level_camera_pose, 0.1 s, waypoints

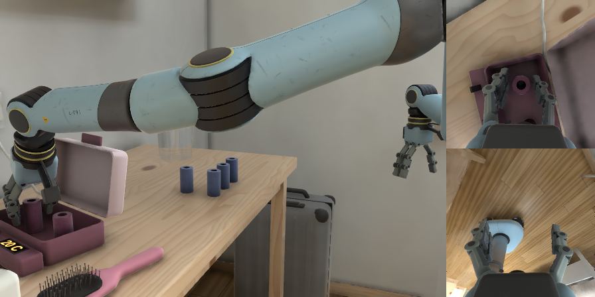R 566 380 1316, 2 100 -5, 92 0 40, 104. L -358 308 824, -28 87 40, 82 0 57, 46. Camera 351, 0 22 97, 100 0 0
R642595579502600495592500540104 L411577456472587540582500557046

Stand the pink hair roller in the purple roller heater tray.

L411561456472587541582500557050
